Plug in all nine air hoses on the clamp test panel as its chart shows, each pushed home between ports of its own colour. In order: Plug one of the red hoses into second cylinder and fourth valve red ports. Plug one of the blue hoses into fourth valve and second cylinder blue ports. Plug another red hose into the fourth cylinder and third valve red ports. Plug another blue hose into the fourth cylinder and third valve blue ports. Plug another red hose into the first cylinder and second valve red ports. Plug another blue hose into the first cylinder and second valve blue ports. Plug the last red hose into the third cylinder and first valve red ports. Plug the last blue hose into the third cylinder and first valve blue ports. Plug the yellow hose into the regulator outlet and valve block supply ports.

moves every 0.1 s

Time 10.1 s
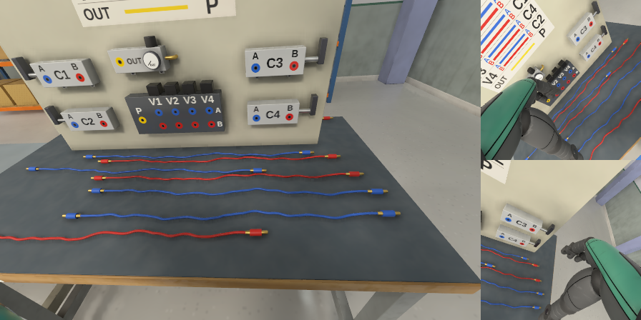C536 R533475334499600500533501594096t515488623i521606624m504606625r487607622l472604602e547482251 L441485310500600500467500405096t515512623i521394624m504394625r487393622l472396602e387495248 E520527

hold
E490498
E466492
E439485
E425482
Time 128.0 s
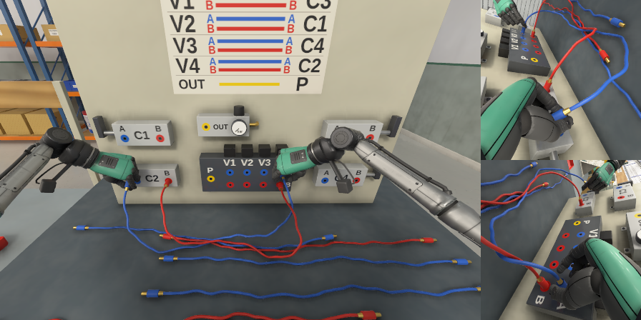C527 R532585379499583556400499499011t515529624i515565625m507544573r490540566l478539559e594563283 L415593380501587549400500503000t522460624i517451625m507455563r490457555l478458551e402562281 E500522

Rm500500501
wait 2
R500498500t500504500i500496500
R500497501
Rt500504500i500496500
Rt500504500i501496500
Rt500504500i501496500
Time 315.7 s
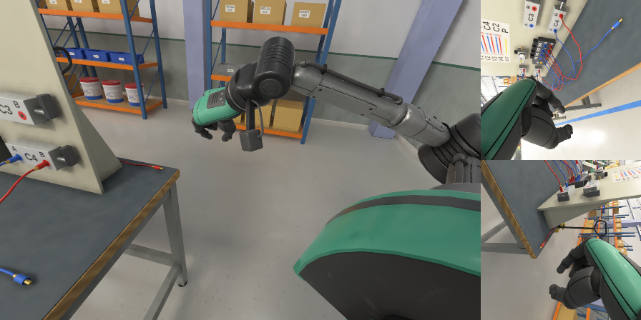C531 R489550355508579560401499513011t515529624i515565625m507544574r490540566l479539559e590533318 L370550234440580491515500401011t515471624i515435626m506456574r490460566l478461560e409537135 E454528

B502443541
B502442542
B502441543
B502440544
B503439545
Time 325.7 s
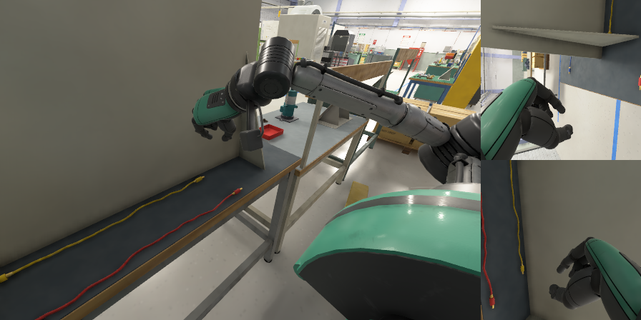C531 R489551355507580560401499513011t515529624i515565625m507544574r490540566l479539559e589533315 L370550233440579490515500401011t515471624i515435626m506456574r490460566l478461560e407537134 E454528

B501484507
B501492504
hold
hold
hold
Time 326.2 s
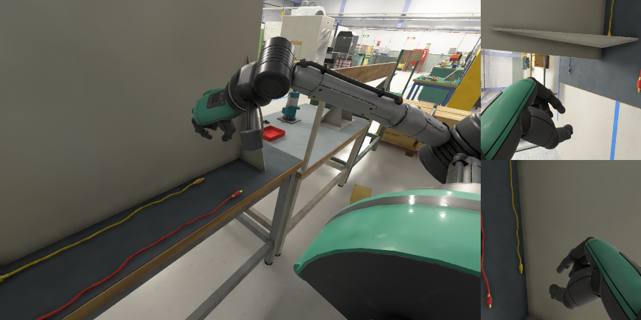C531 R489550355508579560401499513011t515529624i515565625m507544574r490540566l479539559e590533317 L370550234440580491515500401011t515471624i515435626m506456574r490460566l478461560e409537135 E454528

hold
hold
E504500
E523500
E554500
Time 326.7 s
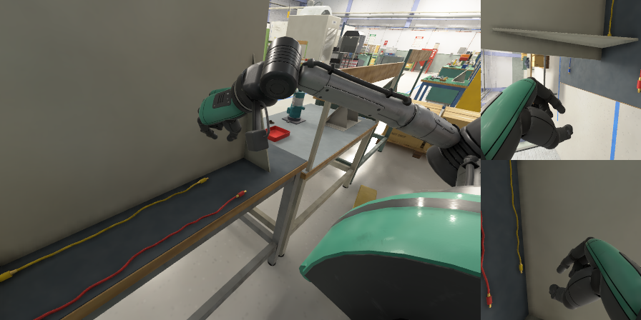C531 R492550355509579560401499515011t515529624i515565625m507544574r490540566l479539559e592533315 L370550236440580492513500401011t515471624i515435626m506456574r490460566l478461560e407537137 E456528

E588500
E615500
E627500
E621500
E598500
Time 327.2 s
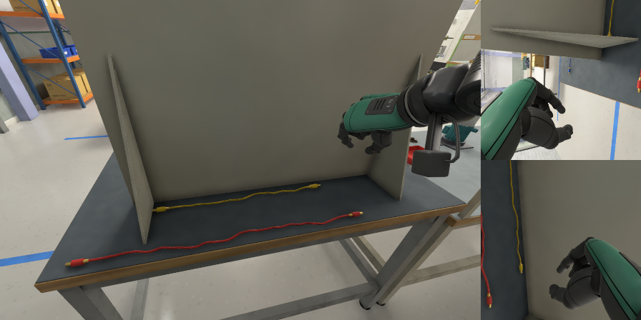C532 R567550336542579544428499569011t515529624i515565625m507544574r490540566l479539559e626532246 L400549309446580528454500411011t515471624i515435626m506456574r490460566l478461560e372537207 E491528

E563500
hold
hold
hold
hold
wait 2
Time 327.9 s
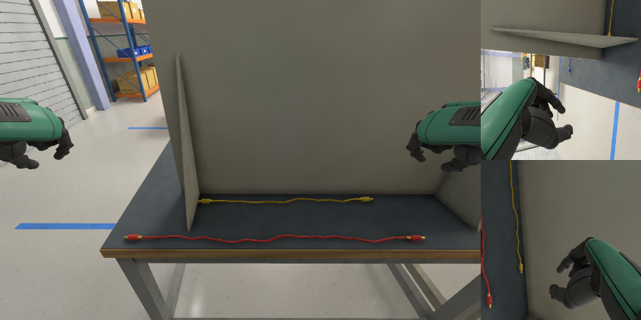C533 R584550324548579537440499580011t515529624i515565625m507544574r490540566l479539559e628532225 L414549324451580536440500420011t515471624i515435626m506456574r490460566l478461560e371536227 E500528

hold
Lt500503501i500495501m500500503
Lt499515502i501482502m499498518
Lt500529501i504471501m498479540
Lt500534498i507467497m499448545
Lt501527496i506477496m501447530
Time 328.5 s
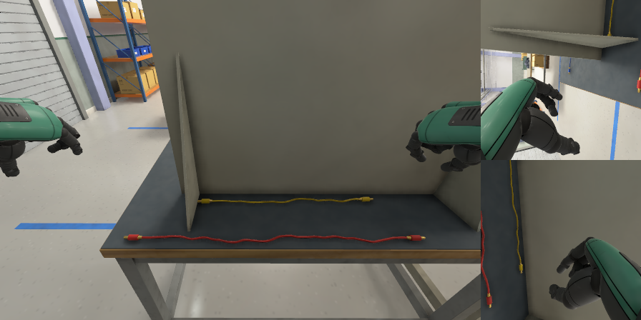C533 R584550324548579537440499580011t515529624i515565625m507544574r490540566l479539559e628532225 L414549324451580536440500420060t515497626i519407627m504437615r490460566l478461560e371536227 E500528

Lt500515497i505487497m502461511
Lm502480501
Li501499500
hold
Rt500499501i500501501m499500501 Lm500499500
Rt500490502i500512502m499501510
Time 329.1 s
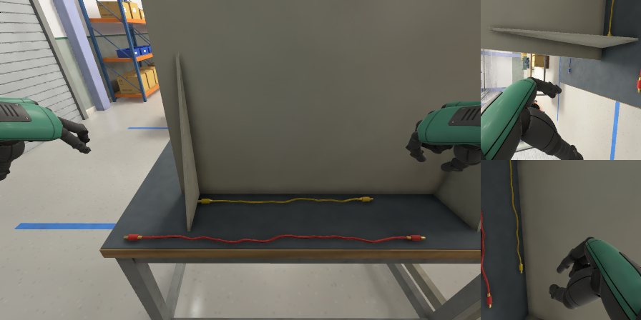C533 R584550324548579537440499580011t515529624i515565625m507544574r490540566l479539559e628532225 L414549324451580536440500420096t515512623i524394624m507394625r490460566l478461560e371536227 E500528

Rt500476502i503525502m498512534
Rt500466499i506532499m499541547
Rt500468497i505527497m500554539
Ri506517496m502548517
Rm502527502
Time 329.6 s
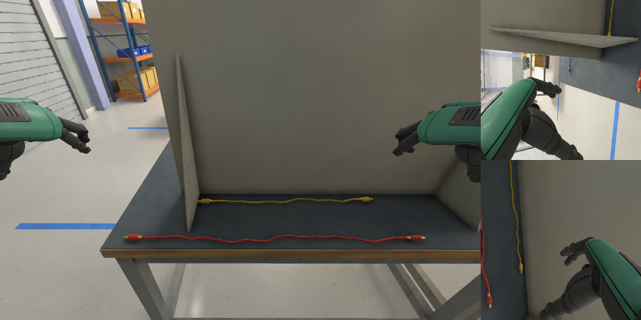C533 R584550324548579537440499580094t515490624i521603625m505594626r490540566l479539559e628532225 L414549324451580536440500420096t515512623i524394624m507394625r490460566l478461560e371536227 E500528

Rm501512499
Ri501501500
R502501501500501501500t500508501i500492501m500496500 L501502501500499499500t500497501i500503501m500503500
R510508504499504503500t500514502i500486502m500489500 L503509505499496497500t500491501i500509501m500509500
R519517508497507506500t500516501i500485501m500488500 L505519510497493494500t500488501i500511501m500512500
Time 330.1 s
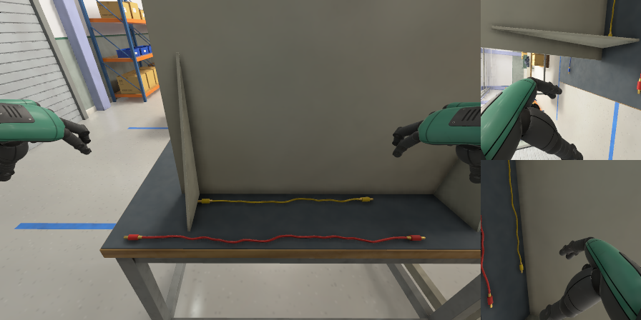C533 R585551324548580535442499582089t515495624i523598625m506601625r490540566l479539559e628532225 L415551325452581535442501419096t515509624i524398625m507397625r490460566l478461560e371537228 E500528

R527527512496510509500t500513500i500488500m500488500 L507530513496490491500t500488500i500512500m500512500
R530534514495513511500t500511500i500489500m500488500 L508536514496488489500t500489500i500511500m500512500
R531538513495514512500t500512500i500489500m500488500 L507538514495487488500t500487500i500511500m500512500
R530539512495514512500t500514500i500489500m500488500 L506538514495486488500t500486500i500511500m500512500
R530539512496514512500t500511500i500489500m500488500 L507539514495486488500t500488500i500511500m500512500
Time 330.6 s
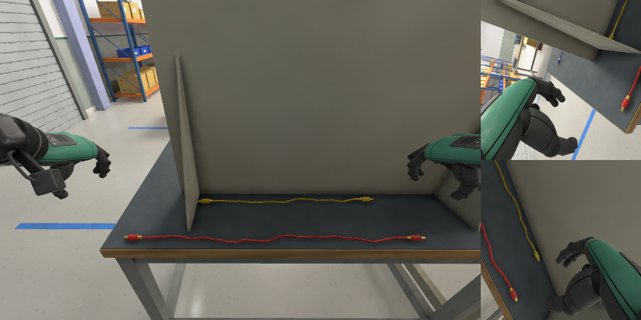C533 R600569330536591518462497593050t515515625i523579626m506582625r490540566l479539559e628531223 L419570331463591517462502408057t515489624i523417626m507417625r490460566l478461560e372538237 E500528

R530539513496513512500t500509500i500488500m500488500 L507539514496487488500t500490500i500512500m500512500
R532538513495513512500t500509500i500494500m500488500 L507539514496487488500t500491500i500512500m500512500
R532538513495514511500t500503500i500494500m500495500 L506539513496486489500t500491500i500506500m500505500
R530539512495514511500t500504500m500496500 L506540512495486489500t500496500i500506500m500506500
R526540511496513511500t500503499i500497499m500498499 L504539510496487488500t500497500
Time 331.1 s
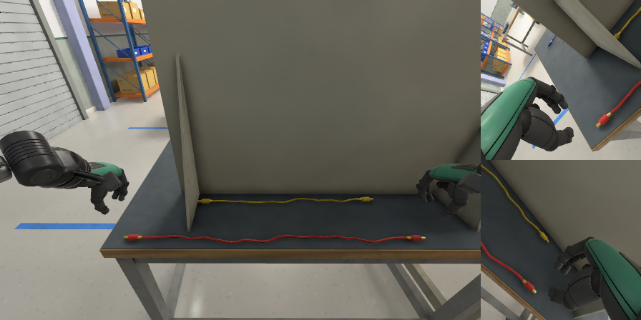C533 R614588336520598503485500599027t515526625i523568626m506568625r490540566l479539559e628537229 L422589337479598503484500401030t515476624i523431626m507431626r490460566l478461560e374543246 E500528

R519539508496511510500t501511497i500494498m500494498r500501498l500500498 L502536507496489489500t501500500i500502500m500501500
R512535504497509507500t500503499i500498499m500499499r500501500l501500500 L501532504497491492500t501492499i500505499m500504499r500500499l501500499e503505507
R506527502499506504500t501506499i500496500m500497500r500500499l500500499 L500526502499494496500t500498500i500501500m500501500r501500500l501500500e502502505
R503520500500502501500t500495501i500503501m500502501r500500501l500500501 L500518501t500496499i500503499m500503499r500500499l500500499
R501510500t500496501l500500501 L500510500500500500500t499502500i500498500m500499500r500500501l500500501
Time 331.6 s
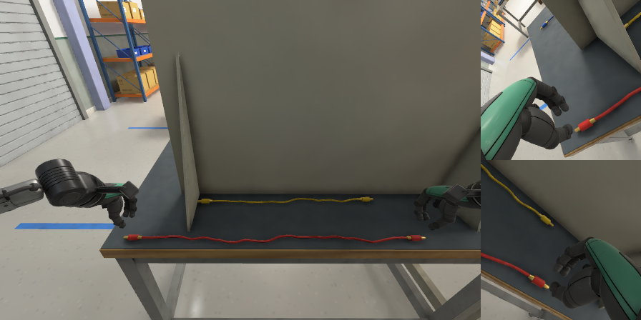C533 R621607339506600495500505600016t516533623i523563625m506564625r490540565l479539559e627542234 L424607340494600496500496400020t515471624i524436625m507435625r490460566l479461559e375546250 E500528

Lr499500500l500499500
Ll501500500
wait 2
Lr501500500
R500499499 L500500500
hold
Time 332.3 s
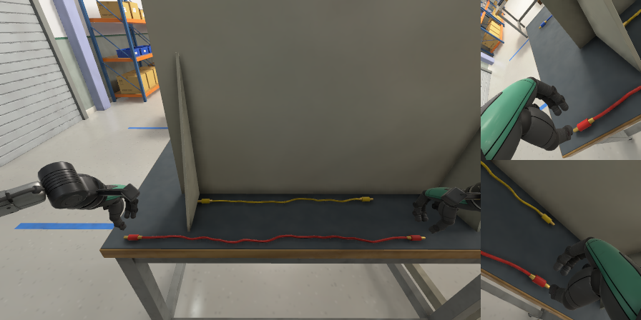C533 R622608339506600495500505600022t515529624i523566625m506566625r490540566l479539560e627543234 L424608340494600495500495400023t515472624i524434625m507434625r490460566l479461559e375546250 E500528

hold
R499501499 L500502500
R497509498 L503510496
R495519498 L505519493500501500500
R495527499 L504527494
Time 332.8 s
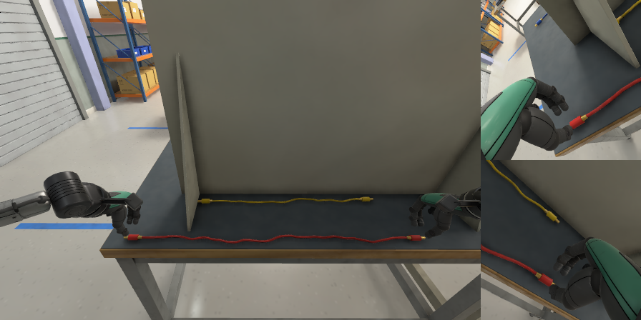C533 R620612338506600495500505600022t515529624i523566625m506566625r490540566l479539560e627543235 L425612338494600495499495400023t515473624i524434625m507434625r490460566l479461559e376547250 E500528

R498529500 L501531498
R500523500 L500524500
R500513500 L500514500
L500505500
hold
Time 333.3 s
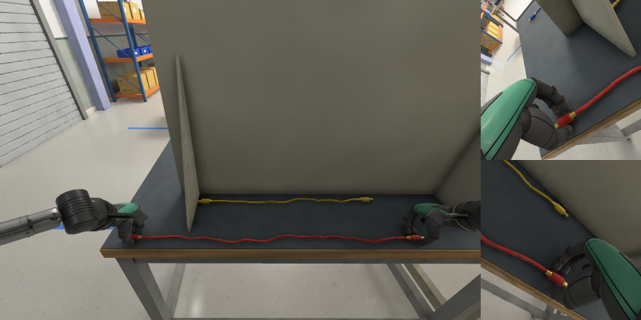C533 R620621339506600496500504600022t515529624i523566625m506566625r490540566l479539560e627546236 L426622338494600496499496400023t515473624i523435625m507434625r490460566l479461559e376550251 E500528

hold
hold
R501502500t500504500i500496500m500496500 L499503499t500496500i500503500m500505500
R501503499 L499503498
Ri500496500m500496500 Lt500496500i500503500m500505500
Rt500503500i500496500m500496500 L499503498t500497500i500504500m500505500
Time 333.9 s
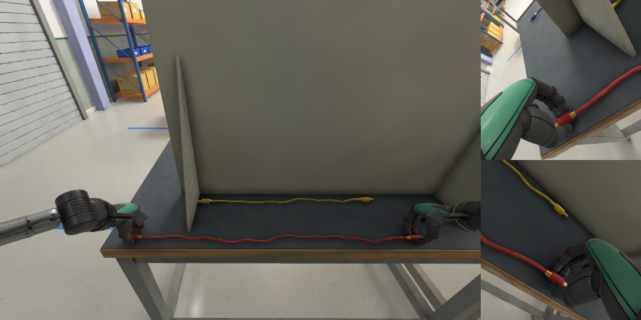C533 R620621339506600496500504600015t515532624i523563625m506561625r490540566l479539560e627546236 L426622338494600496499496400016t515469624i524436625m507440625r490460566l479461559e376550251 E500528

Rt500503500i500496500m500496500 Lt500497500m500505500
Ri500496500m500496500 Lt500497500i500504500m500502500
Rt500498500i500495500m500501500 Lt500501500i500504500m500499500
Ri500495500 Li500504500
Rt500505499i500498499m500497499 Li500504500
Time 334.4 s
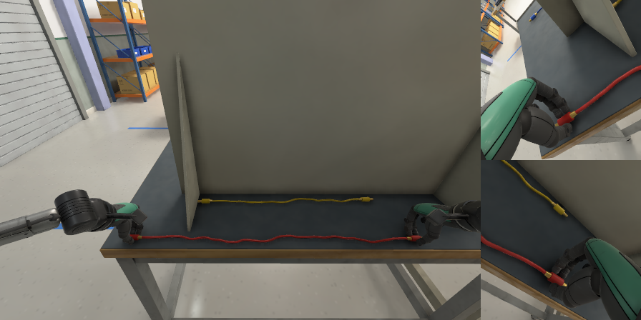C533 R620621339506600496500504600014t515531624i524559626m506561625r490540566l479539560e627546236 L425622338494600496499496400014t515469624i524441625m507440626r490460566l479461559e376550251 E500528

Rt501515496i499497498m500493498r500500498l500500498 Li500505500
Rt502522493i499494497m499490496r500500497l501500497 Lt500496499i499502499m500503499
Ri498492497 Lt501488497i499504498m499506498r500500498l500499498
Ri498491497m499490495r500500497l501501497 Lt502481494i498507497m499509496r500500497l500500497
Rr500500497 Lt502480494i498509497m499509496
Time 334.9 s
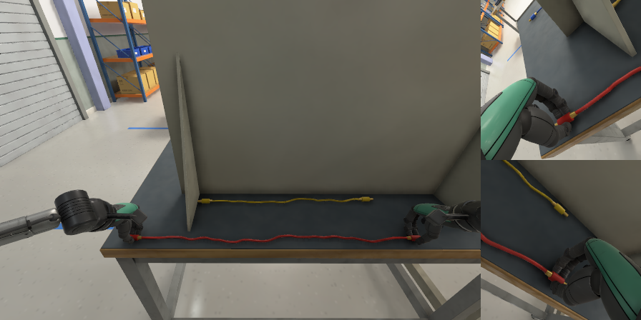C533 R620621339506600496500504600009t515535624i523559625m506559625r490540562l479540556e627546236 L425622338494600496499496400010t515467624i523442625m506442625r491460564l479461557e376550251 E500528

Ri499491497l500500498 Lr500500497l500500498
Rr500500497l500500498 Lt502482494r500500497l501499498
Ll501499498
Rr500501497l500501498 Lr499500497l500499498
hold
Lr500500497l500500498
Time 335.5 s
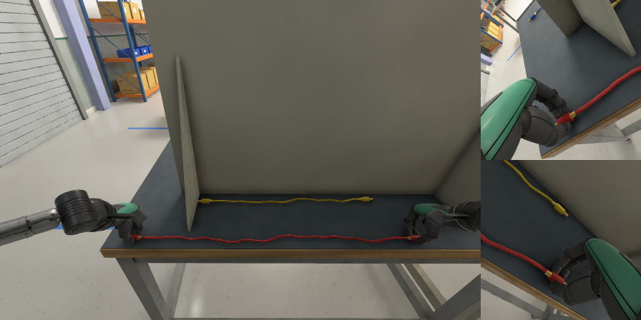C532 R620621339506600496500504600009t515535624i524559625m506559625r491541558l479541553e627546236 L426622338494600496499496400009t515466624i523442625m506442625r490460559l479460554e376550251 E500528

R500497499r499501498l500501498 L499498499
R499490499 L499492498r500499498l500499498
R497477499500499500500 L499480499500500500500
R494466497 L499469498
R491458497500498500500 L498461497500502499500r500499499l500499499
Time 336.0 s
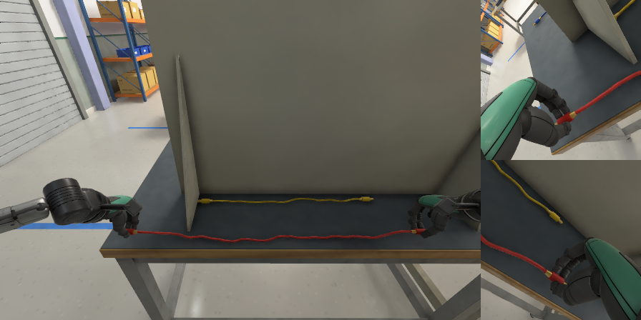C533 R618611337506600496499504600009t515535624i524559625m506559625r490542556l478542551e627543234 L425612337494600496499496400009t515466624i523442625m506442625r490459557l478459552e375548248 E500528

R486453498501497500500 L496456498501503499500
R483452499501496500500 L495454499501504499500
R480452500501496500500 L494454499500504499500r499499499
R478453500500496501500 L493454500500504499500
R475454501500496501500 L492454500500504499500
